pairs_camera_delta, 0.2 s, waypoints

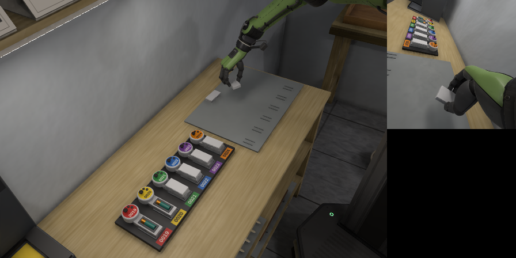R 164 -197 1367, 13 73 67, -93 33 -19, 28, tips 14 25 124, 23 67 126, 6 68 125, -10 43 56. Base. Camera 918, -5 -72 -70

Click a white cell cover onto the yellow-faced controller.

position x=+0 y=+0 z=+0 rotation rx=+0.1 ry=+0.1 rz=-0.2 grip=-15 thumb thumb_x=+4 thumb_y=+38 thumb_z=-16 index index_x=-2 index_y=-22 index_z=-7 middle middle_x=+0 middle_y=-19 middle_z=-7 ring ring_x=+0 ring_y=+0 ring_z=+0 | base forward=+56 left=+1 turn_left=+2.3
